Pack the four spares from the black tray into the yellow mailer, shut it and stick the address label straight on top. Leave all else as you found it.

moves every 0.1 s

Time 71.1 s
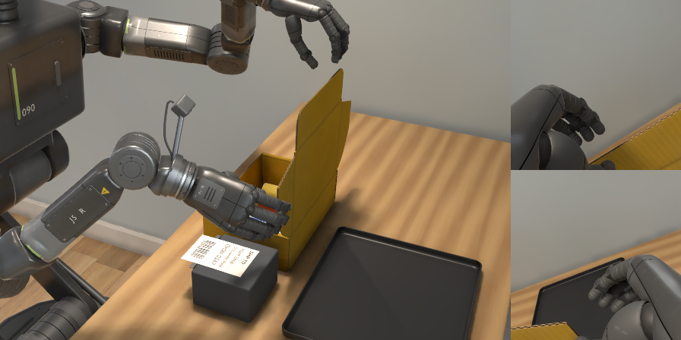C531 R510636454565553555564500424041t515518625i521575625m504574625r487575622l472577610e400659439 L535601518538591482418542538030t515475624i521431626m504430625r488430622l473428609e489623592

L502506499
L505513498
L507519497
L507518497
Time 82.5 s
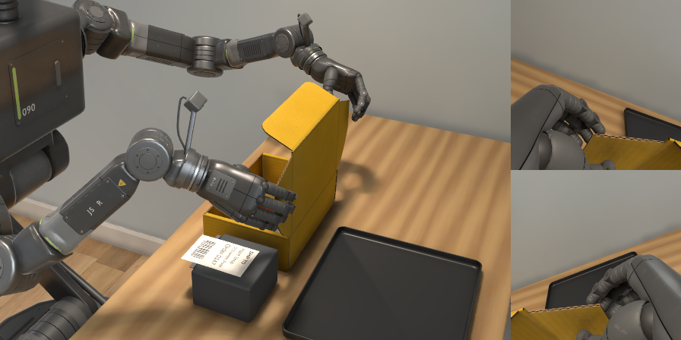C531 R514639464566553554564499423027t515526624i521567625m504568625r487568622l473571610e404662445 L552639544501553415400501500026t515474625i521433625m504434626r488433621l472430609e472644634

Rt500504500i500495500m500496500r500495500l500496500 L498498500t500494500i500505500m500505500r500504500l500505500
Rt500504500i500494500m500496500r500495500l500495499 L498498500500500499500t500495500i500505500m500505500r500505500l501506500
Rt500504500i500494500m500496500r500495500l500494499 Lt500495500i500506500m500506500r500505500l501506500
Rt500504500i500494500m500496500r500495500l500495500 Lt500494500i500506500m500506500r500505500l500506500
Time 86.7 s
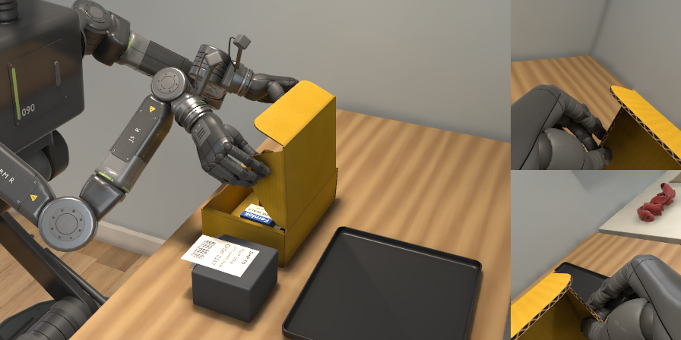C531 R507640486582557494495496400001t517539624i520556627m504553624r488557620l472549609e423661472 L530640536558557442428504431005t518461624i521438627m504445626r488447621l472450610e475655612

R499505508499499498500e499499498 L494504494499507498500
R495508512498501496500t496510496e498501497 L490507496498509496500
R489511515497500493500e493507497 L485511499496509493500
R486513515496498492500 L482513499496507492500
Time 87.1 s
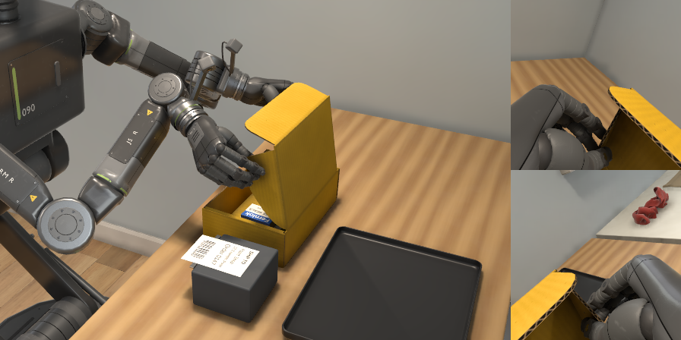C531 R504642489585551488491493401001t516539624i520557627m505553624r488557620l472549609e422662471 L527642538560551438425507434005t517461624i521437627m504445626r488447621l472450610e472657617

R484515515496497492500 L481514499495505491500
R485516514496497492500 L482514498495505491500
R485517513496497492500 L483515499495505491500
R486517512495497492500t498509497i500481493 L484515500496505491500m501505498r500501500
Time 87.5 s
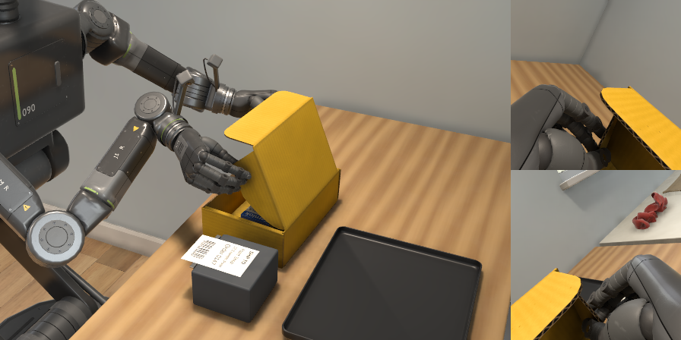C531 R498647492591539485489487401002t515539624i520558627m505553624r488557620l472549609e416668470 L522647540565539435426513434006t516462624i522436627m504446626r488447621l472450610e465662625

R487518510495497492500 L485516501496504491500e482506521
R488519508496496492500 L488516503496504491500
R490519506496496492500 L491516506496504492500
R491518505496497493500 L495515509497504492500
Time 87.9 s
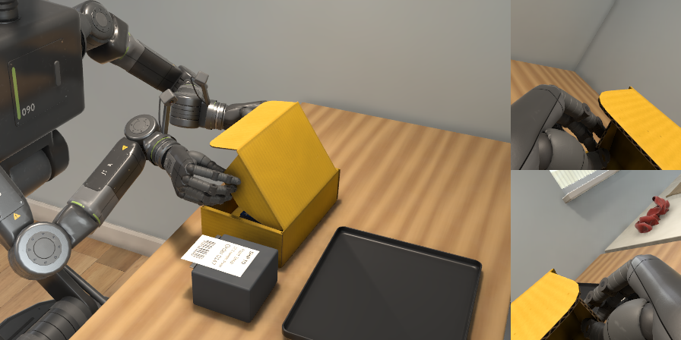C531 R493652493595526484488483402001t515538624i524557627m505552624r488557620l472549609e409673467 L519653543568527432427517434004t514462624i522438627m504446626r488448621l472450610e457665632

R493516503496498495500e484512499 L497513510497504493500
R494515502496498496500e483513501 L499512510498503494500t498488496i498518494r500501500
R495513500496496497500e482512499 L500510510498504495500
R496511499497495498500e484509496 L501506508500504495500t501488496i498519493
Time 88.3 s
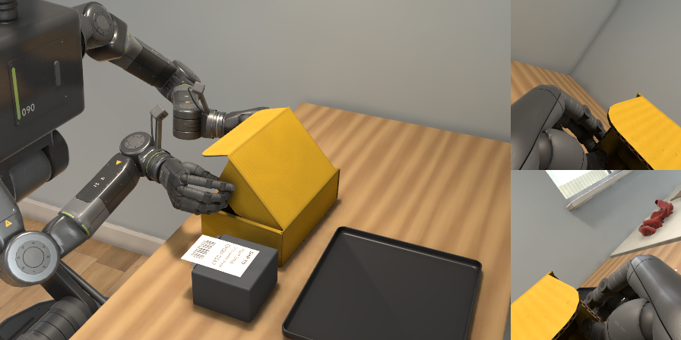C531 R491656493597518485489479403000t515538624i524556627m505551624r488557620l472549609e403677467 L519657548568518429427521435002t511462624i522442626m505447625r488449621l472450610e452664639

R497508499498496500500t500509497i496481493m500497499 L501503504
R499505500 Lt503487496i498517493r500501500
hold
Lt504487496
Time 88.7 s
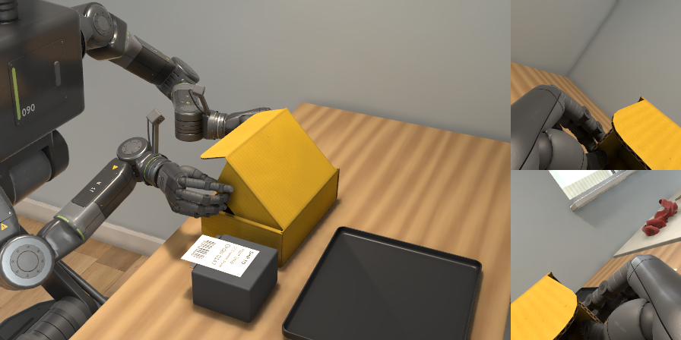C531 R490657493598517486490478403001t515537624i524555627m505550623r488557620l472549609e401678466 L519658549568517428426522436001t511462624i520444626m505448625r488450621l472450610e451663642

hold
Rt500506498i497491497m500499500 Lt505486495m500502499r500501500
Rt500501500i500501500m500501500
Rt500499500r500501500l500501500
Rt500498500i501501500m500502500r500502500l500502500
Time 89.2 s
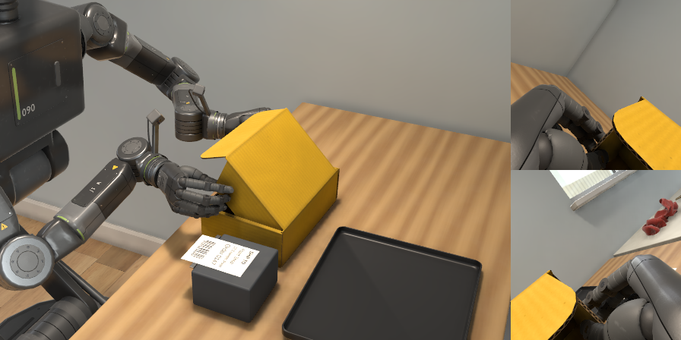C531 R490657494598517487491478403004t516536624i525558628m505552624r488557620l472549609e401678466 L519658549568517428426523436000t513462624i520444626m505448625r488451621l472450610e451663642

Rt499497500i500501500m500502500r500503500l500503500
Rt500497500m500503500r500504500l500504500 Lt505487496r500501500
R500500499500500500500t500492500i500509498m500510501r500509501l500510500 L500500498501501500500
Rt500487500i498516497m500515501r500512501l499519500
